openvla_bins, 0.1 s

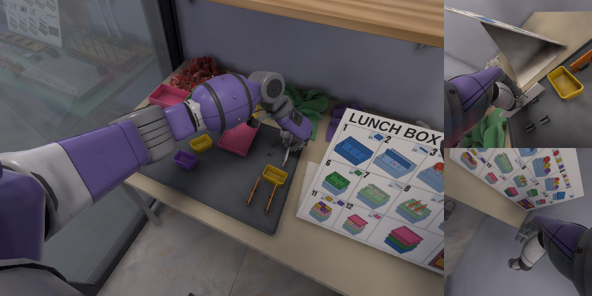R 327 174 225, -9 100 -4, 68 9 73, 46, tips 15 16 124, 21 78 125, 4 78 125, -12 79 122. L 204 -10 633, 8 44 90, -91 -34 25, 0, tips 15 -42 125, 23 -54 125, 6 -54 126, -10 -40 61. Base. Head 24 54. Camera 566, 0 -59 -81

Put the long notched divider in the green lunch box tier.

128 128 128 128 128 128 122 128 128 128 128 128 128 128 128 128 128 128 128 121 120 125 128 121 119 0 128 128 128 128 128 128 128 128 128 128 128 128 128 128 128 128 128
